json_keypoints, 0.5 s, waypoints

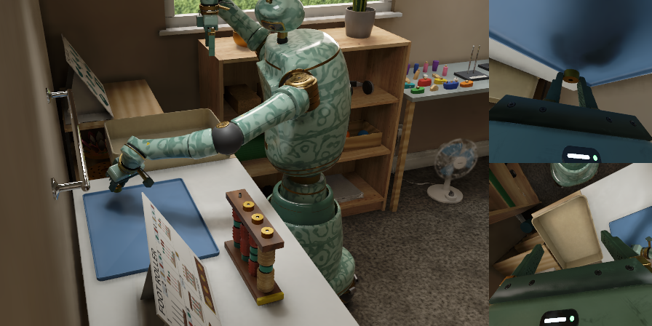R 352 -102 411, 1 0 -100, -1 100 0, 110. L 697 212 52, 38 -45 -81, 77 64 0, 28. Base. Camera 522 1743 933, -14 -87 -47, -99 16 1
{"right": {"points": [351.2, -101.3, 530.7, 352.5, -166.8, 411.0, 351.4, -36.8, 410.4]}, "left": {"points": [651.3, 265.8, 148.7, 715.1, 227.2, 51.7, 678.0, 196.2, 51.6]}, "base": [0.0, 0.0, 0.000]}

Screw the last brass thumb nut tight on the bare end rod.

{"right": {"points": [350.6, -100.8, 530.9, 351.9, -166.4, 411.2, 350.8, -36.4, 410.6]}, "left": {"points": [534.9, 385.8, 208.4, 607.5, 374.7, 112.9, 601.6, 355.5, 112.8]}, "base": [-0.2, -0.1, 0.000]}
